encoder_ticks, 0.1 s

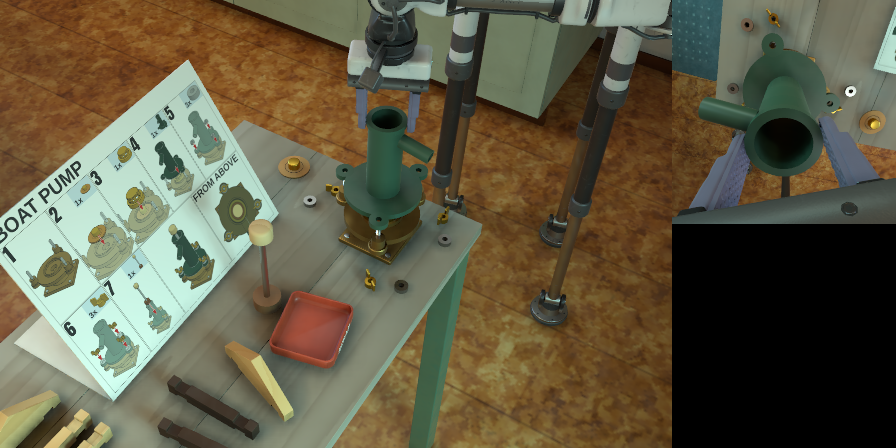R joints -32 108 83 110 71 91 -88, 651 -192 1004, 0 1 -100, 16 -99 -1, 60. Torso joints 616. Camera 1557 1 1787, -65 -19 -74, -29 96 0
1681,3278,2990,3295,2851,3083,1046,60,616

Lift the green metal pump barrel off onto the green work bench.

1703,3304,2975,3266,2827,3098,1012,50,616
